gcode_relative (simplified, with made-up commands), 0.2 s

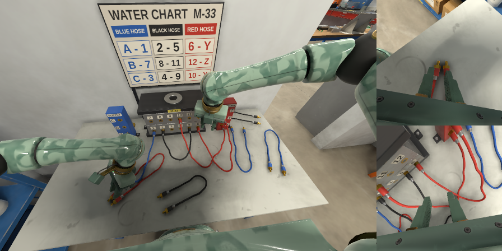R 477 -134 179, 13 -4 -99, -43 -90 -2, 32. L 293 244 72, -34 46 -82, 81 58 -1, 21. Base. Camera 135 -9 579, 66 -8 -75, -12 -99 0

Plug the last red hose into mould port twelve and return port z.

T2 G91 G1 X-0.7 Y-0.2 Z-13.7
